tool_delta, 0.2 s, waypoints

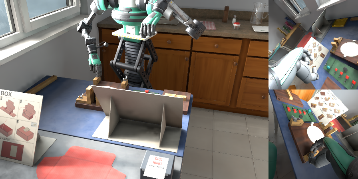R -239 703 1567, 0 100 1, 35 1 -94, 23, tips 13 27 125, 23 65 125, 7 66 125, -10 41 66, -21 39 60. L 72 383 1320, 0 100 0, 68 0 73, 15, tips 18 -26 107, 17 -68 108, 6 -43 74, -10 -40 66, -21 -40 59. Base. Camera 1542, 0 46 89, 100 0 0

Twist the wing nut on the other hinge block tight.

R500500500500499519496t503503499i500500500m500499500r500500500l500500500 L500500500t500500500i500500500m500500500r499500500l500500499
